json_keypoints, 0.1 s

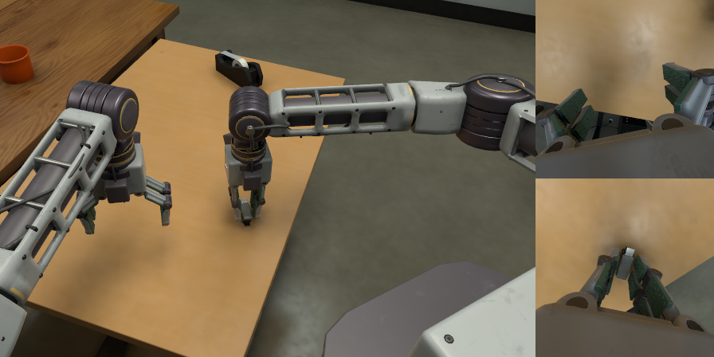R 594 36 35, 0 0 -100, -29 -96 0, 26. L 594 267 111, 0 1 -100, -29 -96 -1, 112. Camera 52 328 718, 61 -38 -70, -48 -88 6
{"right": {"points": [594.1, 35.9, 154.6, 600.8, 58.0, 34.7, 587.8, 14.3, 34.5]}, "left": {"points": [593.1, 266.2, 231.3, 574.6, 204.3, 110.7, 612.6, 330.2, 111.9]}}

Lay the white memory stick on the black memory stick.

{"right": {"points": [594.0, 35.7, 163.0, 601.9, 61.2, 43.1, 586.8, 10.8, 42.9]}, "left": {"points": [593.0, 266.3, 231.4, 574.4, 204.2, 110.8, 612.6, 330.5, 112.0]}}
